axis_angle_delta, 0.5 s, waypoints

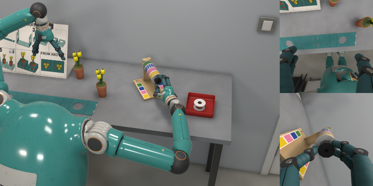R 562 -339 125, 78 63 0, 23 -28 93, 27, tips 0 -24 145, 12 19 146, -12 20 146. L 407 164 289, 0 0 -100, 0 -100 0, 126, tips 0 75 145, 12 -74 147, -12 -74 147. Base. Camera -768 -719 1272, 70 25 -66, 32 -95 -2

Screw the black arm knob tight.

right position: 0.0 0.0 0.0; rotation: 0.92 0.36 0.17 0.4; gripper: 2.7; thumb: 0.0 -0.1 0.0; index: 0.0 0.1 0.0; middle: 0.0 0.1 0.0
left position: 0.1 0.0 0.0
base: 0.0 0.0 0.0
